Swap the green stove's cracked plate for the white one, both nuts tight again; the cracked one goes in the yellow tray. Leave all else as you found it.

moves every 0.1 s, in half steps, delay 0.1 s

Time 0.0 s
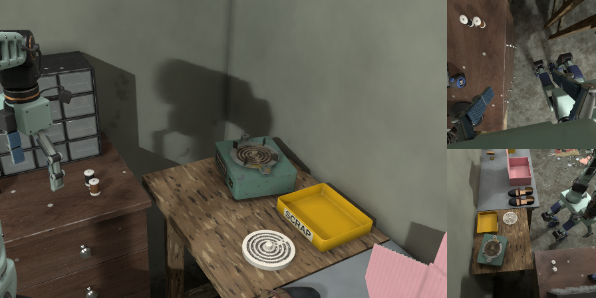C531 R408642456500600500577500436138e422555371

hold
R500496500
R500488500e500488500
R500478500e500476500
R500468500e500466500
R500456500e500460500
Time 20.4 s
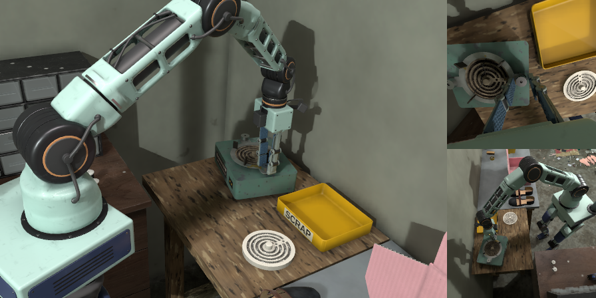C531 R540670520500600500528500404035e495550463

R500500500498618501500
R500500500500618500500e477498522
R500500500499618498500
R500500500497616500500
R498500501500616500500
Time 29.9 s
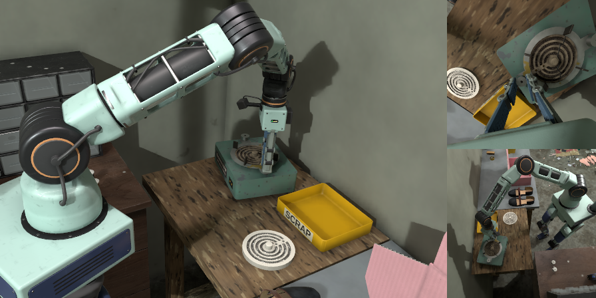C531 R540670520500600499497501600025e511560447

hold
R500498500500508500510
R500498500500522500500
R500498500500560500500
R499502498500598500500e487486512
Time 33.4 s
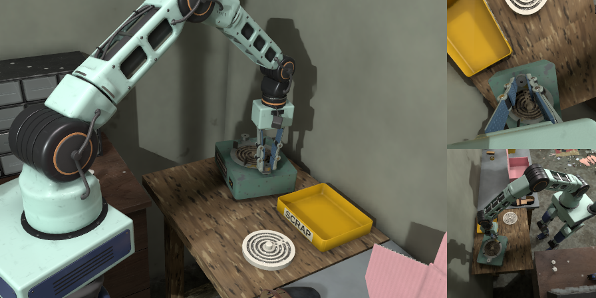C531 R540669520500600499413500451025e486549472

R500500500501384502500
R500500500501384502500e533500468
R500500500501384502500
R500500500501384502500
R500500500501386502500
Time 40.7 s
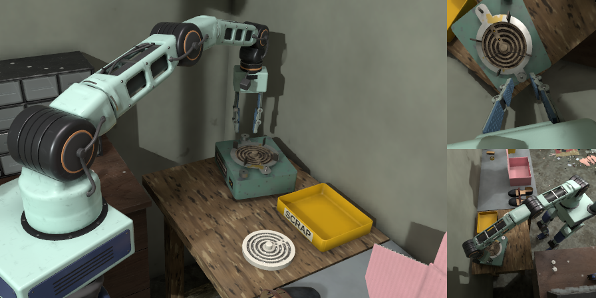C531 R527663563500600500400500497044e479578491

hold
hold
R501516502500500500497
R501530502500500500494
R501534502
R500524500
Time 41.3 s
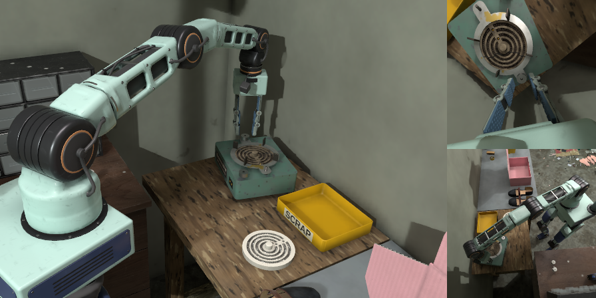C531 R528668563500600500400500497038e480582491

R500514500
hold
hold
R500498500500502500462
hold
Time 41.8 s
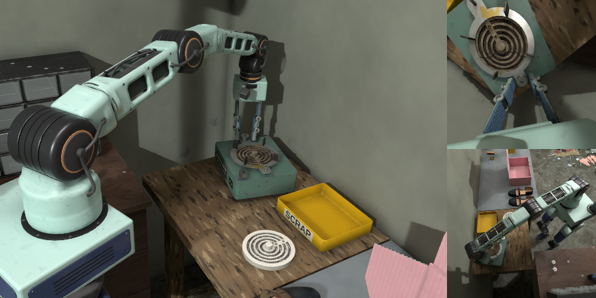C531 R528670563500600500400500497038e480583491

R500500500500500500500
hold
hold
hold
hold
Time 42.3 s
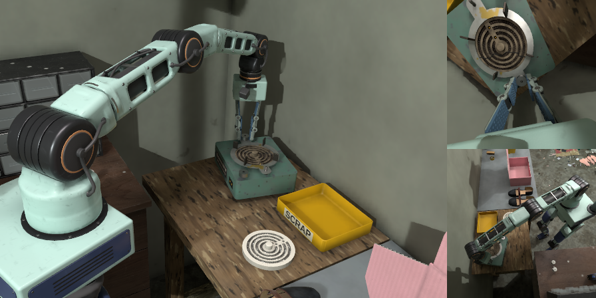C531 R527670563500600500400500497025e480583491

hold
R500500500500452500500
R500500500500402500500
R500500500502386499500
R502500499503384500500
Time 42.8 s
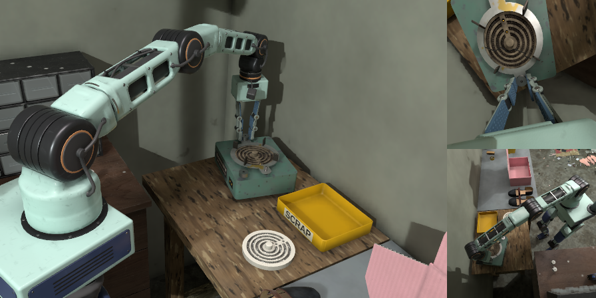C531 R527670563500600500412500453025e481582491

R502500499501384502500
R501500502500386500500
R500500500500384500500
R500500500500386500500
R500500500502384499500
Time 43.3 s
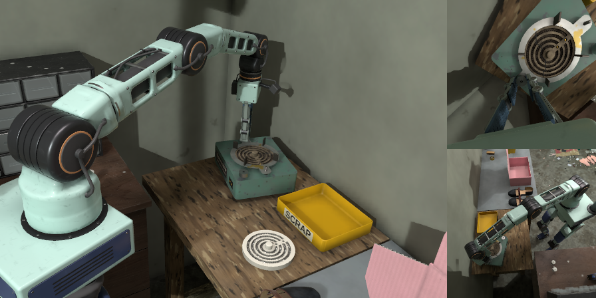C531 R527670563500600500491500400025e482582490

R501500502503384500500
R501500502501384502500
R501500502501386502500
R501500502503386500500
R501500502503384500500
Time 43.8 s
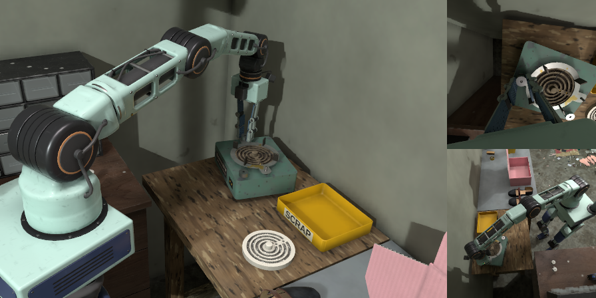C531 R527670563500600500589500455025e485582488

R501500502501384502500
R501500502500386500500
R500500500503386500500
R500500500501384502500
R501500502500386500500
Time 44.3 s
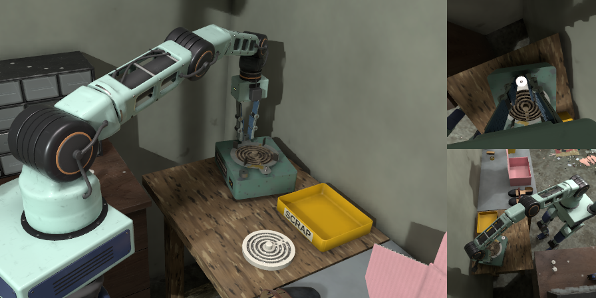C531 R528670563500600500581500558025e486583487

R501500502500384500500
R500500500500386500500
R500500500502384499500
R500500500503386500500
R500500500501394502500
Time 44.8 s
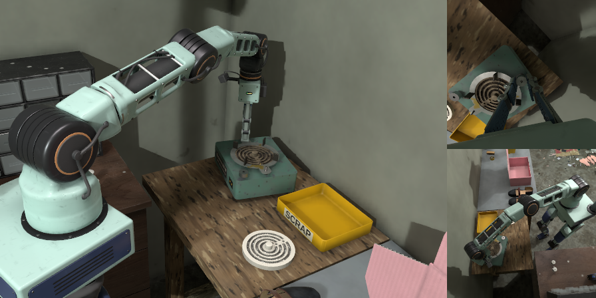C531 R528670563500600500496500600025e488583487

R500500500501434502500
R500500500500476500500
hold
hold
R500500500500508500510
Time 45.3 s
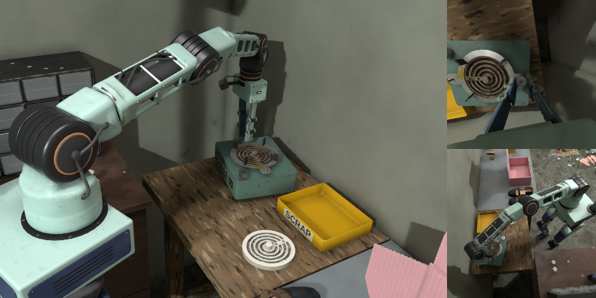C531 R528670563500600499447501585025e488584486

R500500500500522500500
R500500500500560500500
R498500501500598500500
R498500501500616500500
R500500500500620500500e500496500
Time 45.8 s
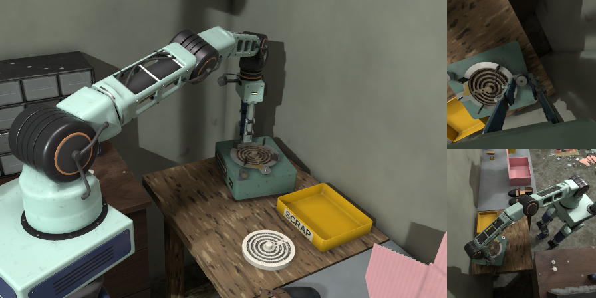C531 R527670563500600500487500599035e488584487

R502500499500618500500
R502500499500616500500
R500498500498618501500
R500498500498620501500
R500502500500618500500
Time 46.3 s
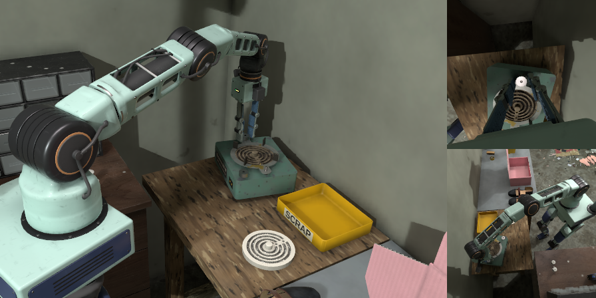C531 R528670563500600500589500545035e486583487

R500500500499620498500
R500500500498618501500
R500500500498618501500
R500502500500618500500
R500500500500620500500
